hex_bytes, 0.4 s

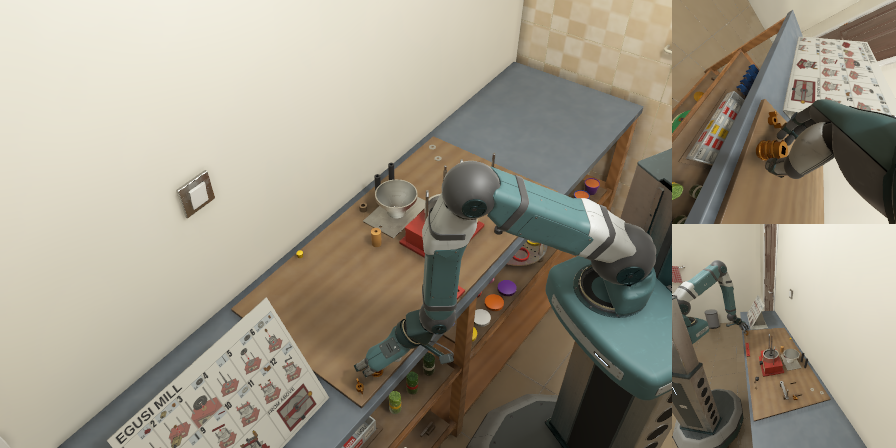R -14 1326 845, -19 91 37, -88 1 -47, 34, tips 15 22 125, 21 71 125, 4 72 125. Base. Camera 1378, -6 71 70, 100 8 0

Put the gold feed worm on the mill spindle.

800800800800800800E0A80181C7FB8007C78008007B6801800800800
